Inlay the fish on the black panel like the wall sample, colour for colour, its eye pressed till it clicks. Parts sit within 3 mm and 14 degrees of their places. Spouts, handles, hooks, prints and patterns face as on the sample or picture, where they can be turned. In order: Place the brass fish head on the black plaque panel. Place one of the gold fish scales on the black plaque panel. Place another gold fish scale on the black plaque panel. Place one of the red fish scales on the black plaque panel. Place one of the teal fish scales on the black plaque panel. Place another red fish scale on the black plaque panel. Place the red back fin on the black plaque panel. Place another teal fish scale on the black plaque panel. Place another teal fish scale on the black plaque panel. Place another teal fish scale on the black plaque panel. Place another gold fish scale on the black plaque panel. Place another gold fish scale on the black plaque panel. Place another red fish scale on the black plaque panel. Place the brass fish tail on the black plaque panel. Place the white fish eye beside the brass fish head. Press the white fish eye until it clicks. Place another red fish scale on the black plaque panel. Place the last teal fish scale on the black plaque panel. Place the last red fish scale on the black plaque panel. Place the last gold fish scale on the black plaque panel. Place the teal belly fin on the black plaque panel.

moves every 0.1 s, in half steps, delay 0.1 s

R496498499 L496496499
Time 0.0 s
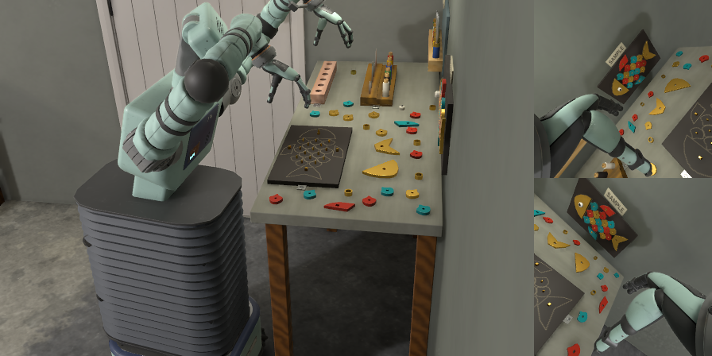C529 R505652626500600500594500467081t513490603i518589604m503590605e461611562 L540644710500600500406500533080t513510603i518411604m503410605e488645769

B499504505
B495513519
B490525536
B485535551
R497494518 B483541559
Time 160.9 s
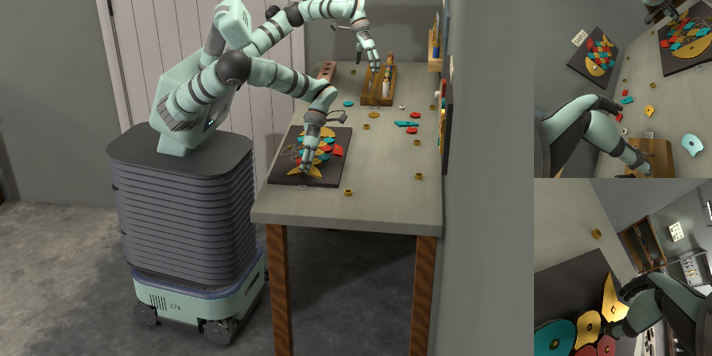C529 R516709647473596501481496402049t513508605i518570605m504569605e469634645 L573683764500600500454500589080t513510603i518411604m503410605e515655838

R498464493499478497500t500506500i500496500m500498500
R500462489500470494500t500502500i500499500m500499500
R502462484501466492500
R504466480501464492500
R504478478503462493500
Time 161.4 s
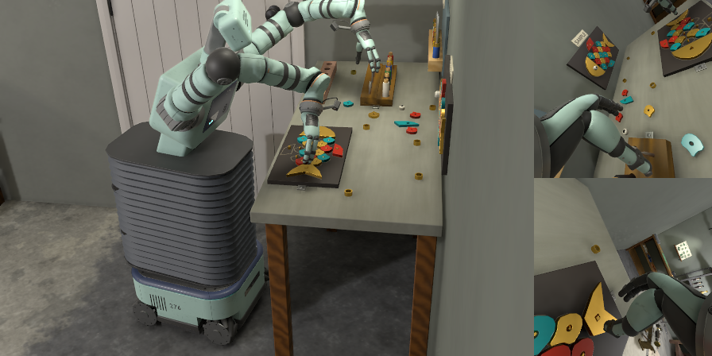C529 R517700644477597496503496400044t513511605i518568605m504568605e462631640 L573683765500600500454500589080t513510603i518411604m503410605e515655838

R506492479503462493500e473534449
R506498479503464493500
R504498478503464493500
R504498480505464493500
R504496480505464493500
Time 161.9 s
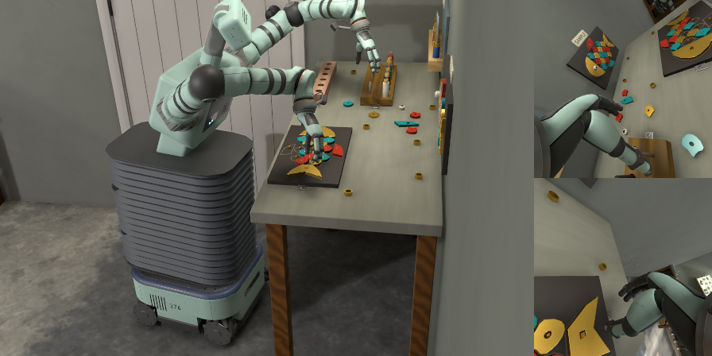C529 R519698638486599492538497408045t513511605i518568605m504568605e452638627 L573683764500600500454500589080t513510603i518411604m503410605e515655838

R504496478505462493500
R504498478505462493500
R504498478507464494500
R506496479507464494500
R506496479507462494500
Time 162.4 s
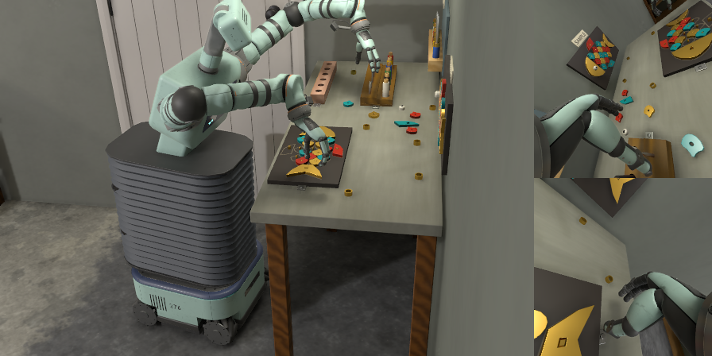C529 R521698632494600493568499426045t513511605i518568605m504568605e441647618 L573683764500600500454500589080t513510603i518411604m503410605e515655838

R504498478506462496500
R504498478508464497500
R506496479508464497500
R506496479505462498500
R506498479503462499500
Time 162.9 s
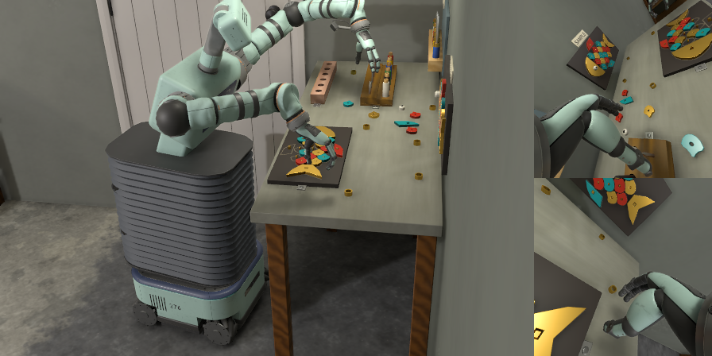C529 R524698627500600499589500455045t513511605i518568605m504568605e432654613 L573683764500600500454500589080t513510603i518411604m503410605e515655838

R506498479501464498500
R506498479500464500500
R506496479500462500500
R505496481500462500500
R505496481498464499500
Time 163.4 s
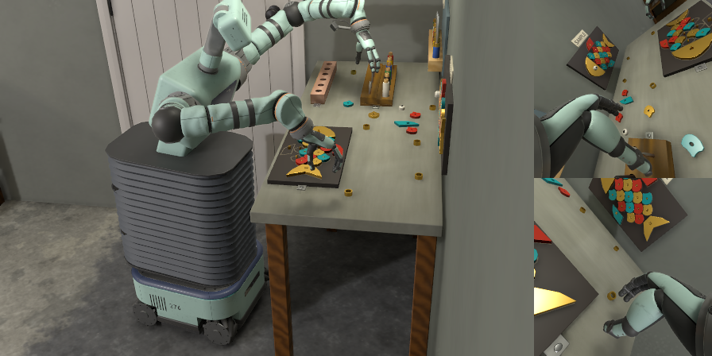C529 R526698621500600500599500489045t513511605i518568605m504568605e429657612 L573683764500600500454500589080t513510603i518411604m503410605e515655838

R507498481498464499500
R507498483500464500500
R503498486500466500500
R501496492499474497500
R500496496498484499500e514498503
